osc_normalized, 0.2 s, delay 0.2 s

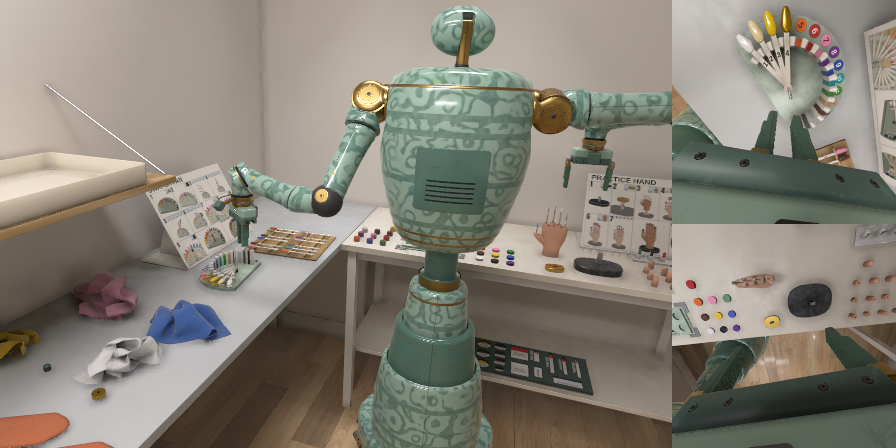R 319 -439 292, 0 0 -100, 0 -100 0, 110. L -55 614 113, 0 2 -100, 68 73 2, 20. Base. Camera -1342 18 654, 92 21 -32, 23 -97 2

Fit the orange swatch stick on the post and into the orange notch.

[0.000, 0.000, 0.000, 0.000, 0.000, 0.000, -1.00, 0.283, -0.210, -0.015, 0.009, -0.002, -0.359, 0.64, 0.000, 0.000, 0.000]
